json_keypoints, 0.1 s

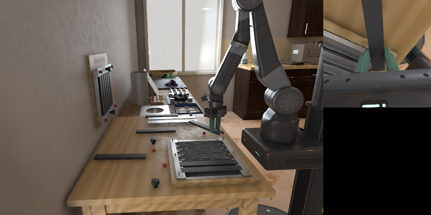R 310 -112 59, -1 1 -100, -84 -54 0, 29. Base. Camera 591 824 464, -2 -96 -29, -100 3 -3
{"arm": {"points": [311.4, -113.0, 178.9, 331.1, -99.0, 58.8, 289.6, -125.7, 59.0]}, "base": [0.0, 0.0, 0.000]}

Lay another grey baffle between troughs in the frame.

{"arm": {"points": [320.3, -50.4, 176.5, 323.9, -40.7, 56.5, 311.2, -56.5, 56.6]}, "base": [-0.1, 0.1, 0.000]}
